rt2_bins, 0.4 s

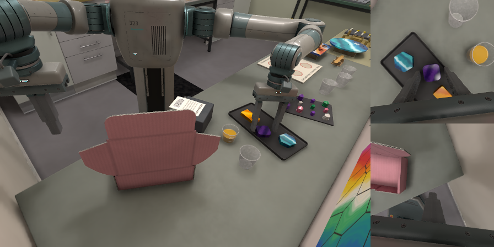R 648 -205 167, 0 0 -100, 13 -99 0, 0. L 518 427 30, 17 -1 -99, -8 -100 0, 68. Base. Camera 1047 75 550, -73 8 -68, 7 100 5

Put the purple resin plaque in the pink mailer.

0 128 128 128 128 128 128 255 128 128 128 128 128 128 120 128 128 128
